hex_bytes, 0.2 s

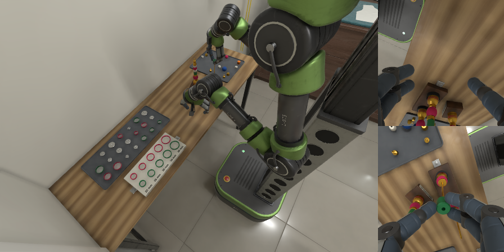R 82 601 812, 0 100 0, 59 0 -81, 11, tips 0 -14 146, 12 14 147, -12 15 147. L -20 693 574, 6 96 27, -97 0 24, 71, tips 0 45 145, 12 -43 146, -12 -43 147. Base. Camera 1629, -7 82 56, 100 8 0

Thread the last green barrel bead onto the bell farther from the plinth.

80080689D800800800FFF8008008008008008008008008008008008008008008006E7800800800800800800800800800800800800
